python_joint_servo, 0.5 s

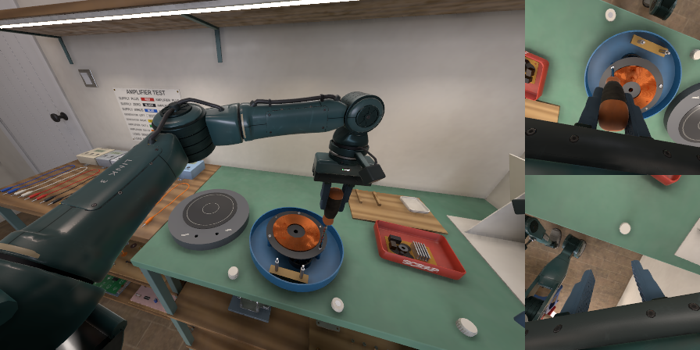R joints 94 72 -79 120 -81 103 10, 367 -310 175, -1 -1 -100, 64 -77 0, 54. L joints 105 10 -90 79 104 -96 -99, 469 -8 210, 0 1 -100, -20 98 1, 29. Torso joints 329. Base. Camera 113 32 480, 80 30 -51, 35 -94 0
right.servo_j([1.649, 1.257, -1.382, 2.099, -1.412, 1.796, 0.173])
right.gripper.move(0.054)
left.servo_j([1.841, 0.171, -1.578, 1.376, 1.821, -1.672, -1.725])
left.gripper.move(0.029)
torso.move(0.329)
base.move(0.000, 0.000, 0.000)

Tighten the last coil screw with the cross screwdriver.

right.servo_j([1.648, 1.258, -1.383, 2.101, -1.413, 1.795, 0.173])
left.servo_j([1.816, 0.169, -1.530, 1.372, 1.790, -1.704, -2.258])
left.gripper.move(0.000)
